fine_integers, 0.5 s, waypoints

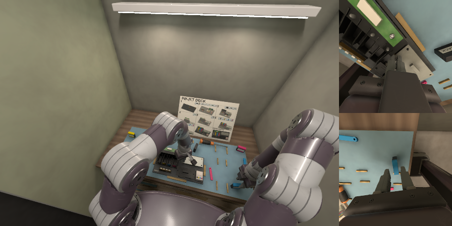R 305 -325 98, 0 0 -100, -99 -16 0, 30. L 392 0 52, 0 0 -100, 56 -83 -1, 7. Base. Camera 23 13 838, 70 13 -70, 18 -98 0
30489,-32498,9821,23926,-20356,-39,2966,39197,11,5214,-30016,-9114,45,711,0,0,0

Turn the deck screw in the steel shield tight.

30474,-32505,9822,23930,-20358,-39,2966,39163,-3,5137,-31311,1559,24,6,7,-2,0
